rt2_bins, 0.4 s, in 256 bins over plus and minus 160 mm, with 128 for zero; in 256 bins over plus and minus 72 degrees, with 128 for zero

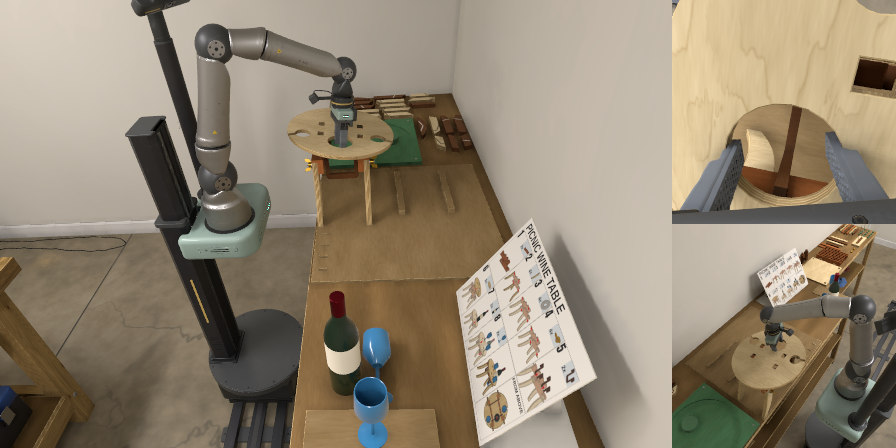R 412 118 266, -11 -13 -99, -26 96 -10, 62. Base. Camera 502 -1122 929, -8 78 -62, 100 4 -8

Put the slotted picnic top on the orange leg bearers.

0 129 128 124 128 126 128 85 128 128 128
